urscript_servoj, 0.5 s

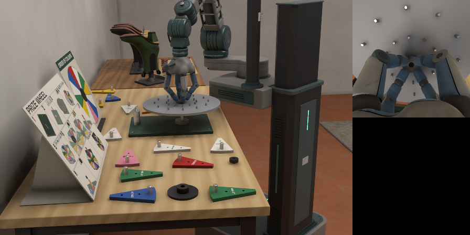R joints -27 -82 19 111 0 50 142, 85 419 119, 0 0 -100, 85 -53 0, 22, tips 0 -20 155, 21 0 155, 0 21 155, -20 0 155. Torso joints 588. Base. Camera -1088 1562 552, 69 -66 -30, -69 -72 -3
servoj([-0.4738, -1.4388, 0.3338, 1.9286, -0.0021, 0.8766, 2.4728])
rq_move(220)
set_thumb([0.000, -0.020, 0.155])
set_index([0.021, 0.000, 0.155])
set_middle([0.000, 0.021, 0.155])
set_ring([-0.020, 0.000, 0.155])
set_torso([0.588])
set_base([0.000, 0.000, 0.0000])

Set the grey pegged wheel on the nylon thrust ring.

servoj([-0.4712, -1.4409, 0.3565, 1.9407, -0.0022, 0.8423, 2.4588])
rq_move(243)
set_thumb([0.000, -0.005, 0.147])
set_index([-0.004, 0.000, 0.140])
set_middle([0.000, -0.004, 0.140])
set_ring([0.006, 0.000, 0.139])
